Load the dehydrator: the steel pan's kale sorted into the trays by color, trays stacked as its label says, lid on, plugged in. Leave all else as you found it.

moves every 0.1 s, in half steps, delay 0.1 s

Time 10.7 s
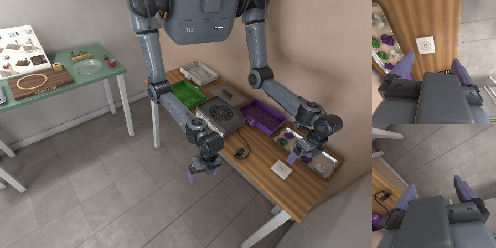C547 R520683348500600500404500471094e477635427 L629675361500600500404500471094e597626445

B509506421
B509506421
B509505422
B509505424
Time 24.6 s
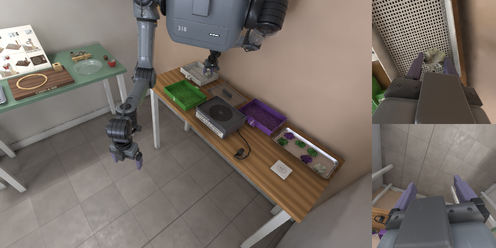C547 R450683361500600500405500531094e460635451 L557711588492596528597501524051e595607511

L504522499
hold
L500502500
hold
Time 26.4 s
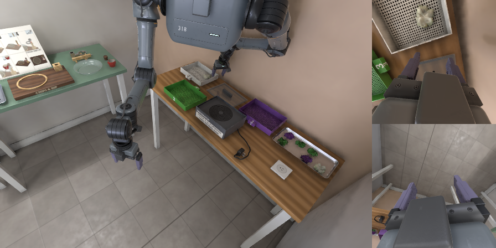C547 R450683361500600500405500531094e460635451 L577697558495597525599501517066e634605488

L575504390494508500500
L573502391494506500500e566480406
L573500391496506499500
L573502389496508499500
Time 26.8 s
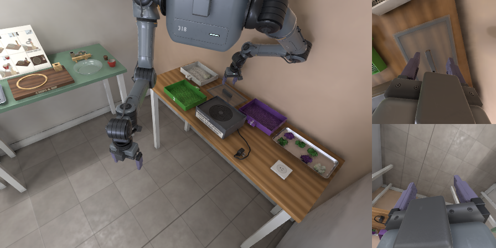C547 R450683361500600500405500531094e460635451 L593698534496598522599501511066e649600468

L571502390494508500500
L571500392494508502500
L573500391496508501500
L573502391496508499500
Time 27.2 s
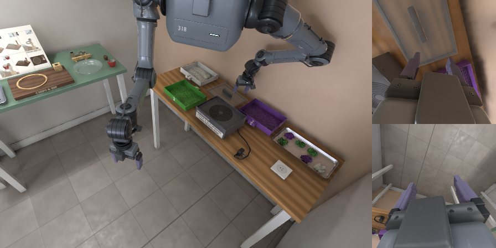C547 R450683361500600500405500531094e460635451 L609698510497598519600502505066e658589447

L573502391496506499500
L573500391496506499500
L573500389494508500500
L571502392494508502500
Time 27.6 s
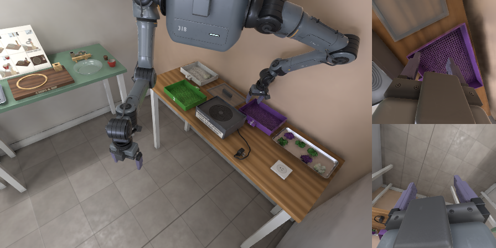C547 R450683361500600500405500531094e460635451 L623698488498599516600502500066e662578434

L573502391496508501500
L573500391496508499500
L573500391496508499500
L573500391496508499500
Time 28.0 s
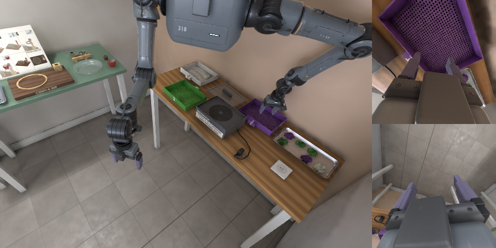C547 R450683361500600500405500531094e460635451 L641698461499599511600502493066e661561420

L573500389496508499500
L573500391496508499500
L573500391496508499500
L571500392496508499500
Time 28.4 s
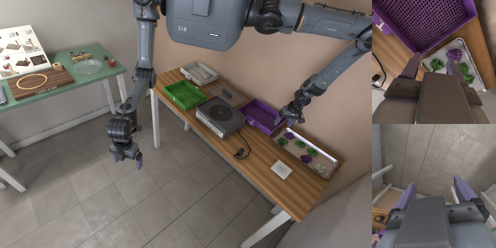C547 R450683361500600500405500531094e460635451 L656698440500600509599502488066e660555416

L571500390494508500500
L573500389494508500500
L573500391496506499500
L571500392496506499500
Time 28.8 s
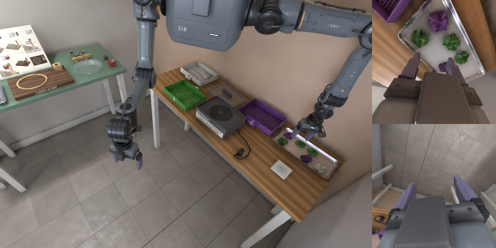C547 R450683361500600500405500531094e460635451 L674698413500600504598501481066e660554415

L569502392496508499500
L568504399496508499500
L555516418496506499500
L539528440497504499500
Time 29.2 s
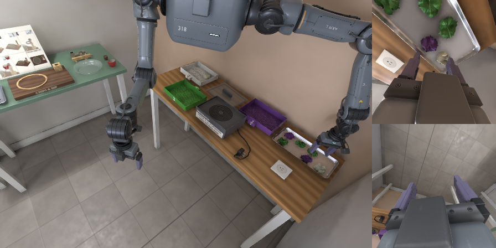C547 R450683361500600500405500531094e460635451 L687698392500600502597501477066e660561416

L521536468
L508534487
L502522499
hold
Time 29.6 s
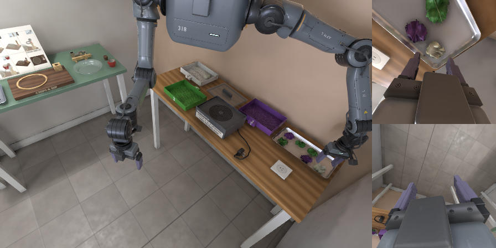C547 R450683361500600500405500531094e460635451 L693706384500600501597500475066e658576417

L502500499
hold
L500502500
L502512499498494501500
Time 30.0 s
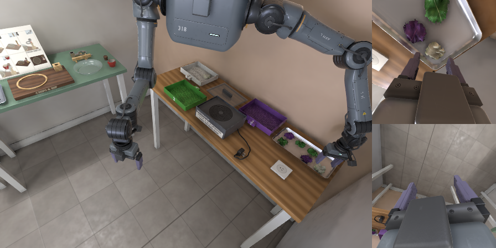C547 R450683361500600500405500531094e460635451 L693706384500600500597500475066e658577417

L505526496498488501500
L505544496500488500500
L503554495500490500500
L499546498
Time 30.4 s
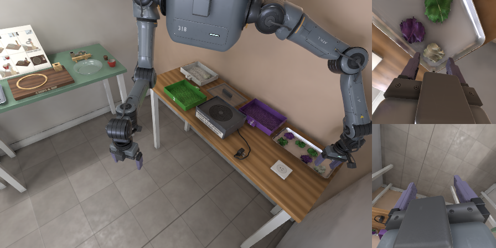C547 R450683361500600500405500531094e460635451 L694712383500600500598500482066e656584417

L502530499
L504514499
hold
L498502501
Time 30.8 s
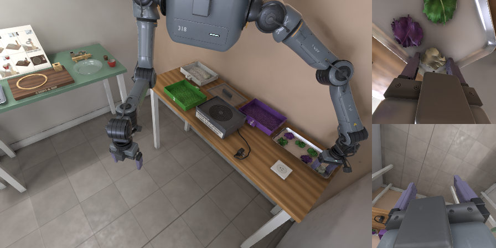C547 R450683361500600500405500531094e460635451 L694719383500600500599500484066e650594415

hold
hold
hold
L498500501500500500497
hold
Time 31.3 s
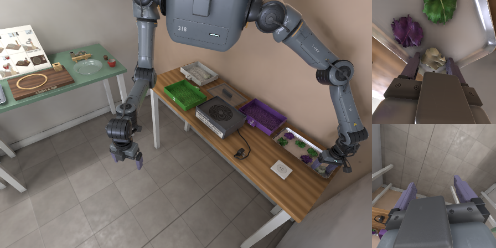C547 R450683361500600500405500531094e460635451 L694719383500600500599500484066e650594415

hold
L502500499500498500497
hold
L500500500
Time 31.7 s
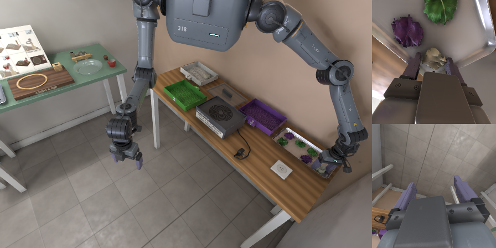C547 R450683361500600500405500531094e460635451 L694719383500600500599500485061e650594415

hold
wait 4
L500478500
L501454502
L498426507
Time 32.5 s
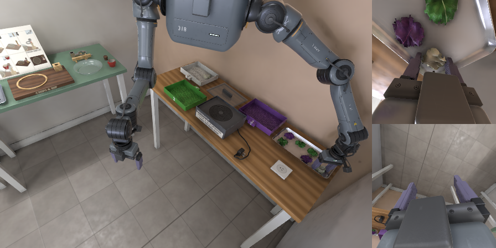C547 R450683361500600500405500531094e460635451 L693717383500600500599500485060e652592416

L485414518
L464428544500498500500
L441454570503496501500
L425480592505494503500
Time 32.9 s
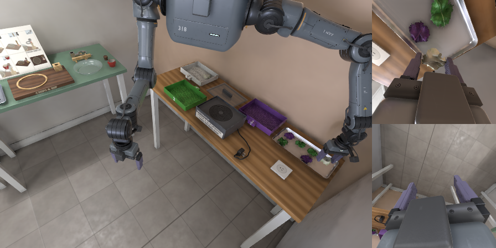C547 R450683361500600500405500530094e460635451 L691701387501600500599499485060e660566417

L420494601505494503500
L419500605505494503500
L419500605505494503500
L420500603504494501500
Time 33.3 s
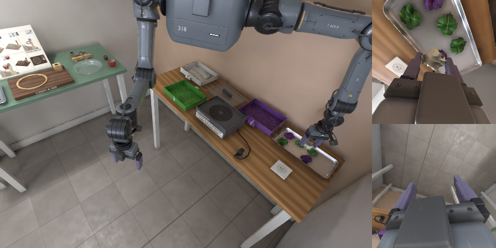C547 R450683361500600500405500531094e460635451 L673698409500600503599500489060e659554414

L420500603504494501500
L419502605507494502500
L420502603506494500500
L420500603504494501500
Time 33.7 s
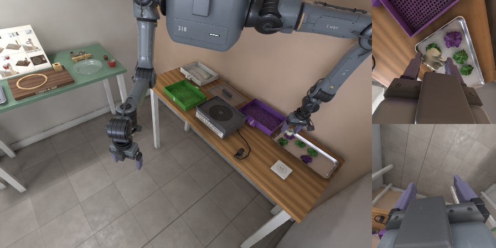C547 R450683361500600500405500531094e460635451 L656698432499600507600501494060e659554414

L420500603505494503500
L421500604504494501500
L419500603504494501500
L419500605504494501500
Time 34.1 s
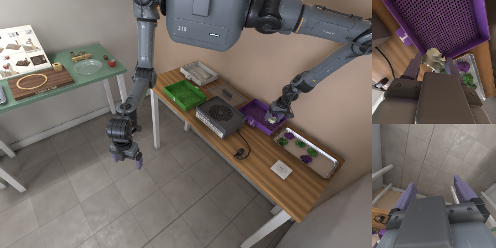C547 R450683361500600500405500531094e460635451 L638698455499599511600501499060e661561419

L420500603504494501500
L420500603504494501500
L420500603504494501500
L420500603506494500500e487572570
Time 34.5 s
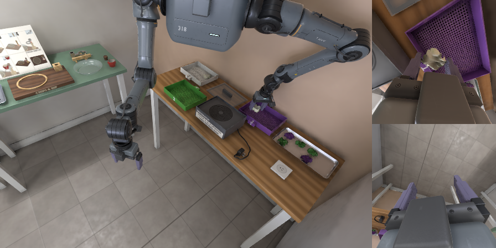C547 R450683361500600500405500531094e460635451 L621698478498599514600501504060e662574431

L420500603504494501500
L420500601504494501500
L421500604506494500500
L420500603504494501500
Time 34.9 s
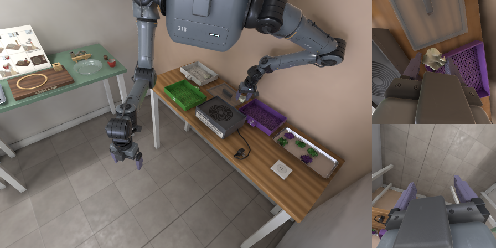C547 R450683361500600500405500531094e460635451 L601698503497598519600501509060e656593453

L419500603504494501500
L420500603504494499500
L422500602504494499500
L421498604504494501500
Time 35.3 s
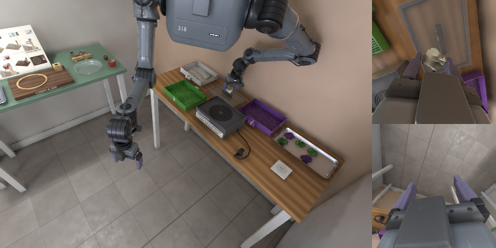C547 R450683361500600500405500531094e460635451 L583698526496598521599501514060e644603475

L420498603504494501500
L419498603506494500500
L420500603506494500500
L420500603504494501500
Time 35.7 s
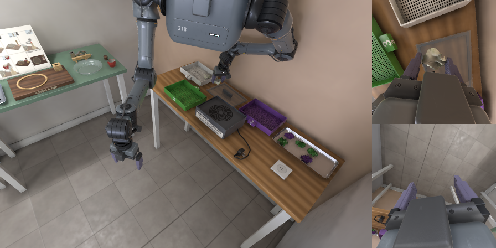C547 R450683361500600500405500531094e460635451 L567698546495597524598501518060e631607489

L422500600504494501500
L426512594504494501500
L438530580504494501500
L457554554
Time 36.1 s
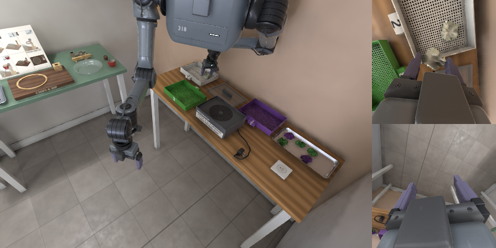C547 R450683361500600500405500531094e460635451 L550699568493596527597500523060e611608505

L478570528
L493562511502500499500
L501542504502500499507
L504522499
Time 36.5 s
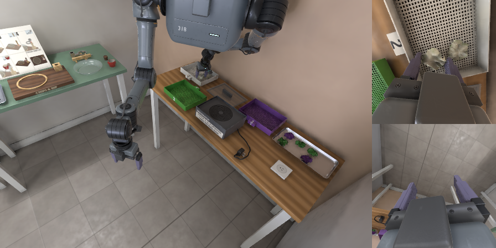C547 R450683361500600500405500531094e460635451 L544712577493596528597500524060e594611508

L501510497
hold
hold
hold
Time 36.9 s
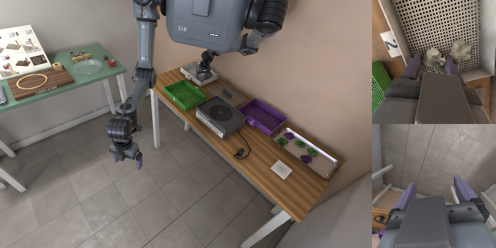C547 R450683361500600500405500531094e460635451 L544714577493596528597500524067e594611508

hold
hold
L500480500
L501458497
L513438487
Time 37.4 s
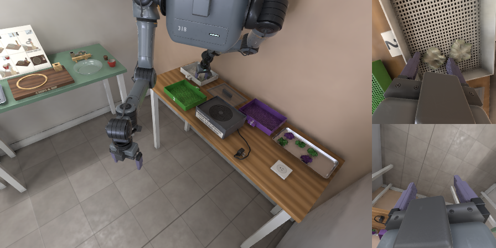C547 R450683361500600500405500531094e460635451 L544711576493596529597500524067e597610508

L523430469498502501500
L542444444496506499500
L560468421496506499500
L572488406494508500500
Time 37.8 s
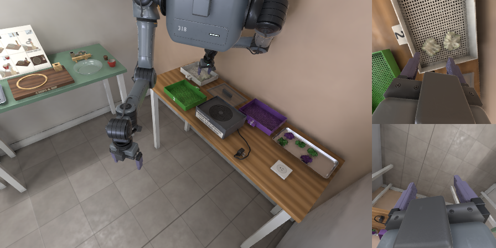C547 R450683361500600500405500531094e460635451 L549699570494596528598500522067e609608505

L576498401494508500500
L574504399494508500500
L576504399492508501500
L576502399492508501500
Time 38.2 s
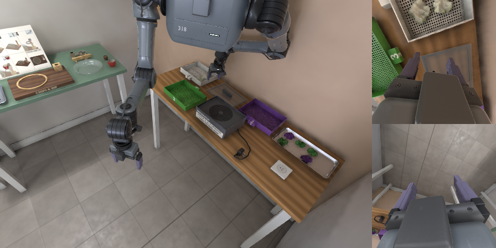C547 R450683361500600500405500531094e460635451 L567698546495597524599501515067e633607487

L576502401494510500500
L576502399494510500500
L575502401494508500500
L575502401494508500500
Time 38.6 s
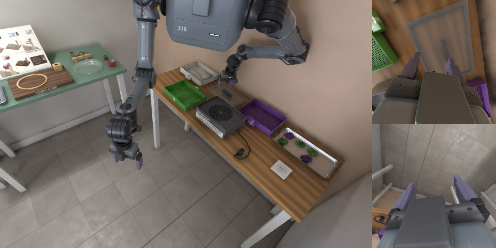C547 R450683361500600500405500531094e460635451 L582698526497598520600502509067e645603473

L576502401494508500500
L576500401494508500500
L576500401494508500500
L575502401494508500500
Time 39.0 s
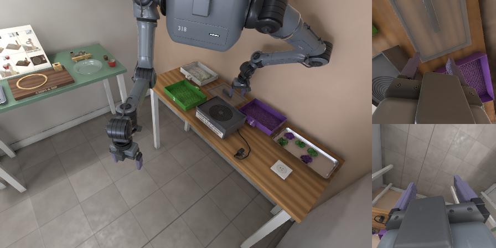C547 R450683361500600500405500531094e460635451 L601698502498599515600502502067e658590449

L575502401496508499500
L576500401496508499500
L576500401494508500500
L575500401494510500500
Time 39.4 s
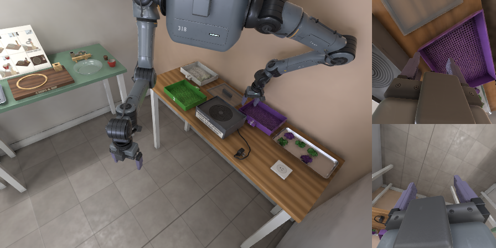C547 R450683361500600500405500531094e460635451 L618698480499599511600501496067e662576431

L575500401494510500500
L576500401494508500500
L576502401494508500500
L575502401496508499500
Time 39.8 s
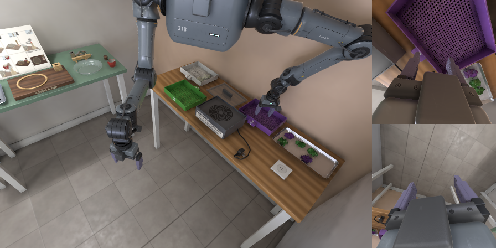C547 R450683361500600500405500531094e460635451 L632698460500600507599501489067e662566422

L575500401496508499500
L573500404494508500500
L568502412494508500500
L552518428496506499500
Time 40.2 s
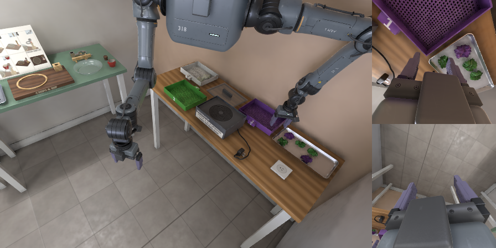C547 R450683361500600500405500531094e460635451 L649698439500600503599500483067e660556416

L538532449497504499500
L519536475
L508532491500502500500
L501518497
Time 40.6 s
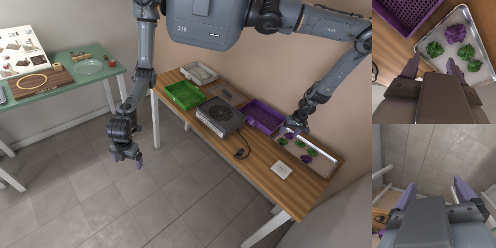C547 R450683361500600500405500531094e460635451 L658705427500600501598500480067e661560418

L500506500
hold
hold
hold
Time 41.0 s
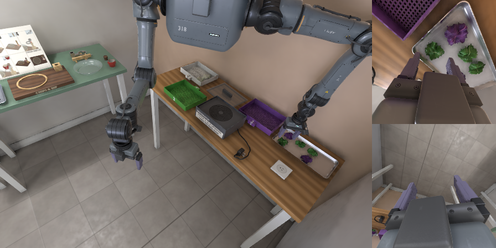C547 R450683361500600500405500531094e460635451 L658706427500600501598500479067e661561418

hold
L500514500
L500530500498500501500
L500544500
L502550499
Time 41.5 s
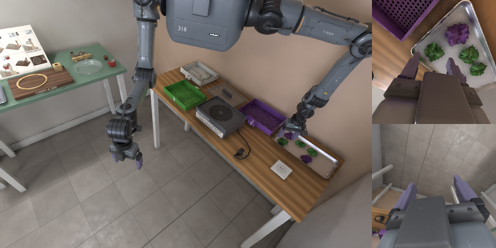C547 R450683361500600500405500531094e460635451 L658711427500600500598500479067e661567420

L502542499
L500528500
L502514499
hold
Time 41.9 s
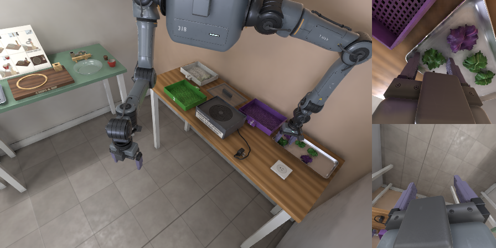C547 R450683361500600500405500531094e460635451 L658718427500600500598500479067e661573423

L500502500
hold
hold
L500500500
L500500500500500500497
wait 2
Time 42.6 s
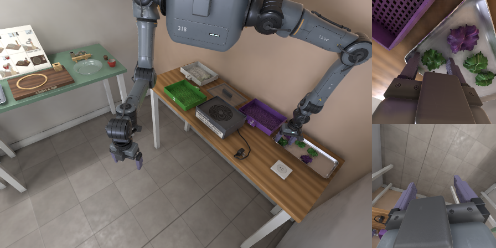C547 R450683361500600500405500531094e460635451 L658719427500600500598500479067e661573423

hold
L500500500500500500497
hold
L500500500500500500497
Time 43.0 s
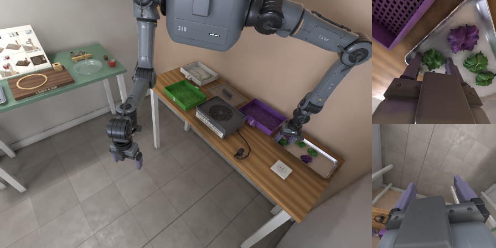C547 R450683361500600500405500531094e460635451 L658719427500600500598500479061e661573423

hold
hold
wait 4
L500478500
L500454500
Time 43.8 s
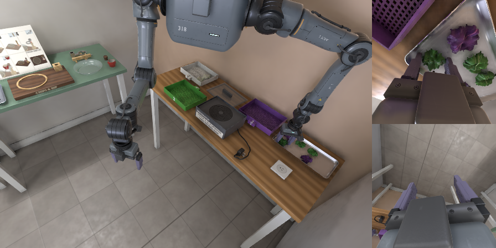C547 R450683361500600500405500531094e460635451 L658718427500600500598500479058e661571422

L502424499
L498406501
L488400508500496500500
L471408520501494502500
